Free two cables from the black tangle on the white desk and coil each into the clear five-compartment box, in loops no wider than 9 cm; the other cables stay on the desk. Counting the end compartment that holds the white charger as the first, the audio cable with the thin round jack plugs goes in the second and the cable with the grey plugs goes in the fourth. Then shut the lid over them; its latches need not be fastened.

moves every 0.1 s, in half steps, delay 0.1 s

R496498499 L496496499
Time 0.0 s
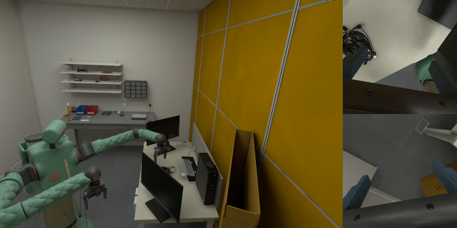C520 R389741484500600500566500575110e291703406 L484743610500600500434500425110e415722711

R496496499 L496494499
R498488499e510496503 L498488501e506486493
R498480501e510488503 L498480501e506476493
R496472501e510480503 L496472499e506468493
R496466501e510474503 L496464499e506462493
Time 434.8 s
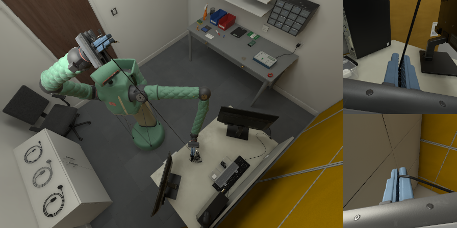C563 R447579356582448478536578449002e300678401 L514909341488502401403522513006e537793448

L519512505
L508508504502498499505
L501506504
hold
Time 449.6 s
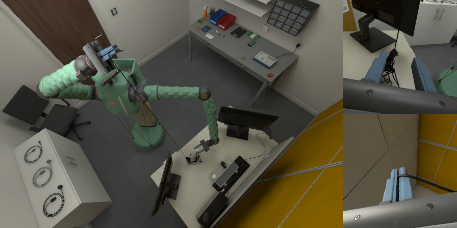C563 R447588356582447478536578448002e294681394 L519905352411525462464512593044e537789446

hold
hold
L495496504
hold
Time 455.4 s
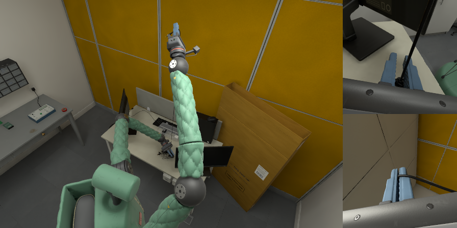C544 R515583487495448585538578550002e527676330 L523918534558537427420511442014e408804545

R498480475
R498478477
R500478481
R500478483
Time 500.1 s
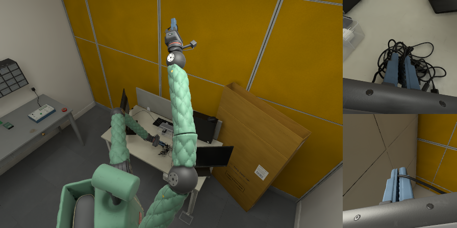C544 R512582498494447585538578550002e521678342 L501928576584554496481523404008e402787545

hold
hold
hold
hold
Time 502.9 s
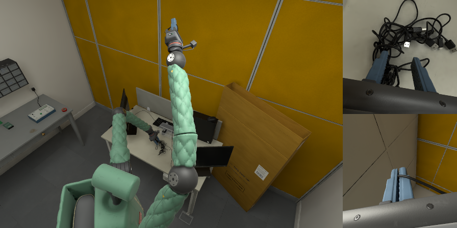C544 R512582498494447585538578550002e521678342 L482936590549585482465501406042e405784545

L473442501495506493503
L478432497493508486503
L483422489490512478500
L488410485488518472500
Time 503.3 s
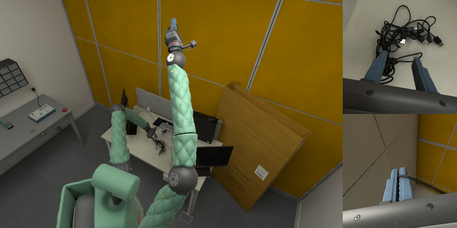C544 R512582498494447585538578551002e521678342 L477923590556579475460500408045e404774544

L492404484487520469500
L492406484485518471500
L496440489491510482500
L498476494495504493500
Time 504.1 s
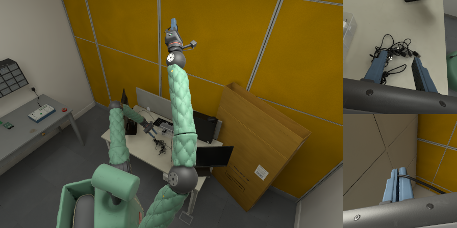C544 R512582498494447585538578550002e521678342 L476906588566565461449500414045e402767543

hold
hold
hold
hold
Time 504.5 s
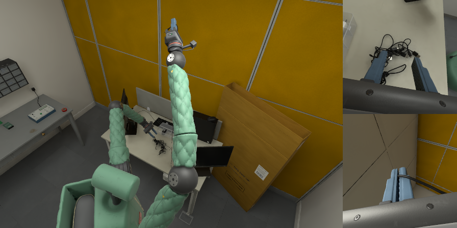C544 R512582498494447585538578551002e521678342 L476905588566565461449500414045e402767543

hold
hold
hold
hold
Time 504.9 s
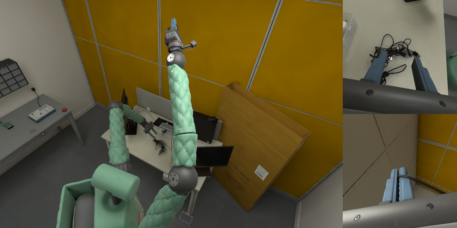C544 R512582498494447585538578550002e521678342 L476906588566565461449500414045e402767543

hold
hold
hold
L506446468517518481503
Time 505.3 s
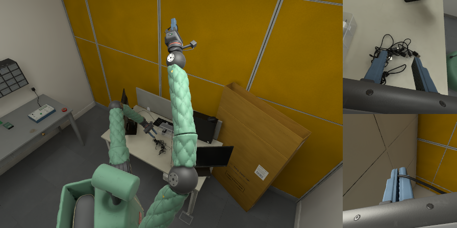C544 R512582498494447585538578550002e521678342 L476905588566565461449500414045e402767543

L511394441531536461504
L513368429537542455500
L513366425539542454503e455440469
L512368428539540454500
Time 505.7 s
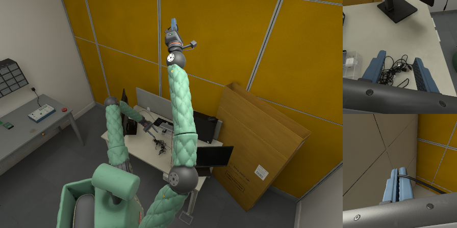C544 R512582498494447585538578551002e522678342 L479881574572554457433537436052e394748536

L511372430538538452500
R496506499 L512374432539536450500
L514376431540534452503
R501500496 L517374428542532451500
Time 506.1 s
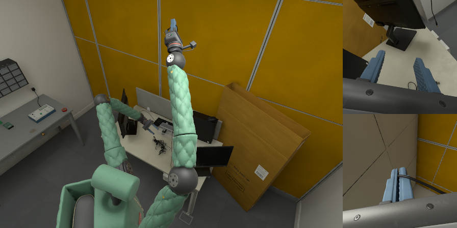C544 R512583498494448585538578550002e522678342 L481859562576543452438571465055e384739528

L518372426544530452500
L520376425546528451500
R495496491 L520376427549526453500
L522376424549524453500
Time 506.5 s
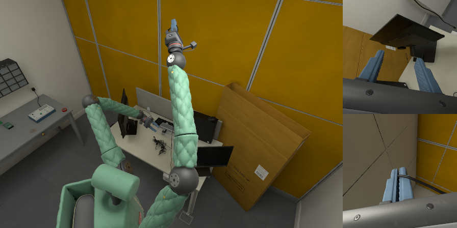C544 R512583497494447585538578551002e522678342 L486829545579532448468594510055e364731513

L522376426548522451503
L521382429548520451500
L523380428550520450500e440534470
L522380426548518451500
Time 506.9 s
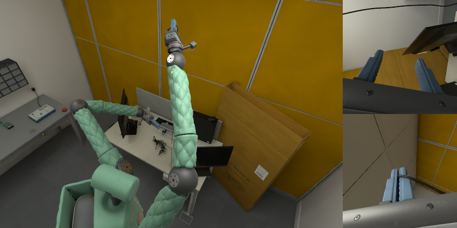C544 R512583498494447585538578550002e522678343 L491807531581524446503590543058e351733505

L522380426548516451500
R499496492 L522378426548514451500
L522380426548514451500
L524382430550512450503
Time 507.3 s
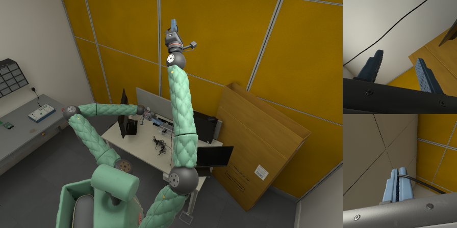C544 R512583498494447585538578551002e523678342 L496782516581515443537562569058e339743498

L527384433548510451500
L531392440540508458500e507556531
L535404449530504466500e522538537
L541412455526502472500
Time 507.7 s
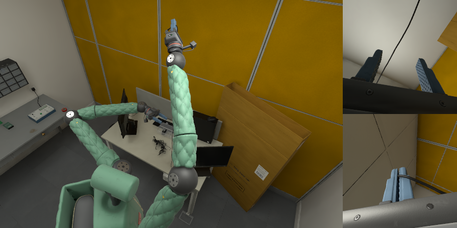C544 R512583498494448585538578550002e522678343 L502759503581507442556521580061e336756501

L545426458523502477500
L547446460515502484500
L546464462505500492500
L546478462501500497500
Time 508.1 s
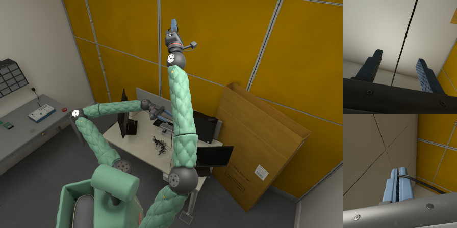C544 R513583498494447585538578550002e522678343 L513744494581504441559500581061e345760511

L542488464
L523494477
L507496489
hold
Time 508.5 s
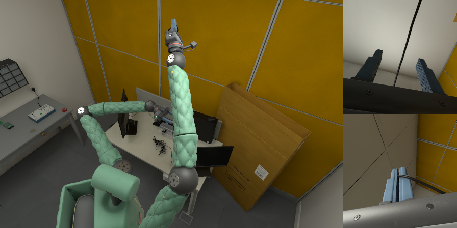C544 R513583498494447585538578550002e522678343 L520743489581504441559500581061e350759516

R494496494
hold
hold
hold
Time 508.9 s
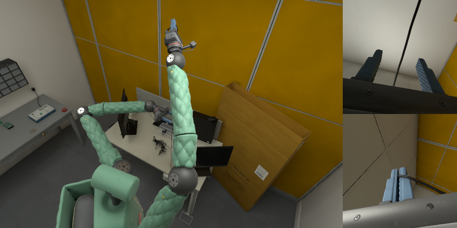C544 R512583498494447585538578550002e522678342 L519743489581504441559500581061e351759516

hold
hold
hold
hold
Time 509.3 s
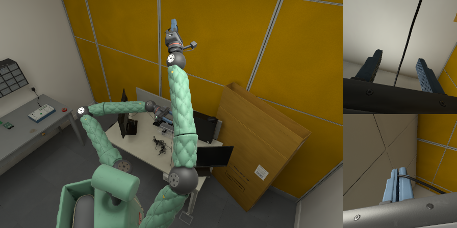C544 R512583498495447585538578550002e522678343 L520743489581504441559500581061e351759516

hold
hold
R498498494
hold
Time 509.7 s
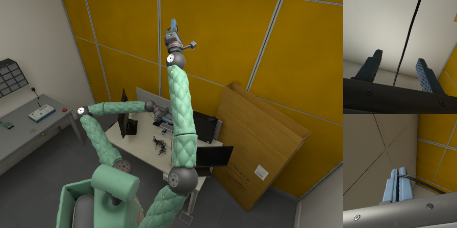C544 R512583498494447585538578550002e522678343 L519743489581504441559500581061e351759516

hold
hold
hold
hold
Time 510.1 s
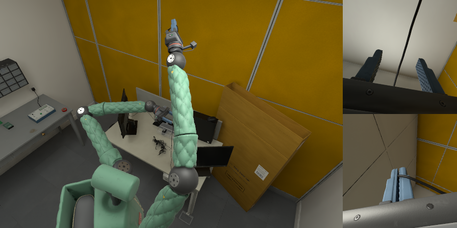C544 R512583498494447585538578550002e522678343 L520743489581504441559500581061e350759516

hold
hold
L505498492500500500480
L515498488500500500461
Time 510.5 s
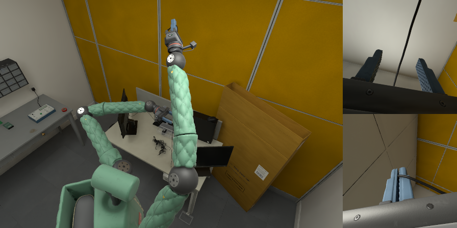C544 R512583498494447585538578550002e522678343 L520743489581504441559500581061e350759516

L517498488
L513498489502500499464
L507496491
L504496492
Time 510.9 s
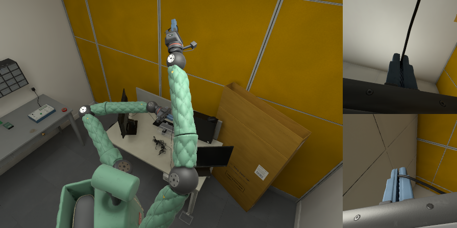C544 R513583498494447585538578550002e522678343 L523744487581504441559500581002e354759519

hold
hold
hold
hold
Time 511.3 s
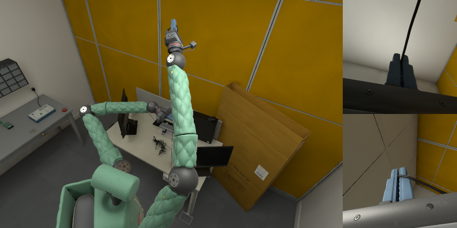C544 R512583498494447585538578550002e522678342 L524744487581504441559500581002e354759519

L499496496
R497498492
R502512470498494507500 L500490487519504487500
R508530440495488517500 L502482476542508470500
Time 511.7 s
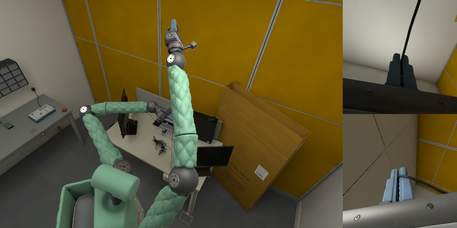C544 R512584496494448585536579551002e524678340 L524743487580504440560493580002e355760520

R516540420493486522500 L506478468555512459500
R517542417491486522500 L507476466557512458500
R512542421491486522500 L506476468555512459500e537536531
R507542425491484522500 L504474469555514457500
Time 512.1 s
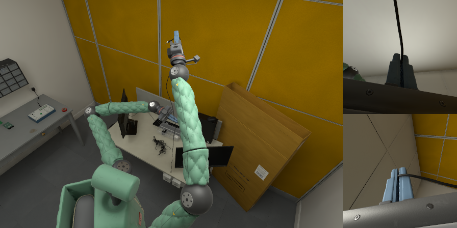C544 R516594480494451587516586549002e535679320 L525739480576506436556445562002e362768526

R506544428491484522500 L504470464542516468500
R510548428491484522500 L509466459527518482500
R516554422491484527500 L512460451519522489500
R524558419489484529500 L516458445517524489500
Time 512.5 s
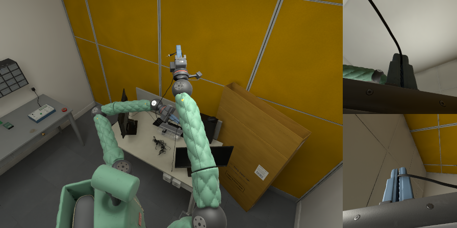C544 R518603467492455589498589545002e542681307 L527733474570509429551424541002e371772532

R527566416486484533500 L520458444516522490500
R527572416486484537500 L520458444514520493500
R527576416484484540500 L519458446509518495500
R526582418483482540500 L522456448505516496500
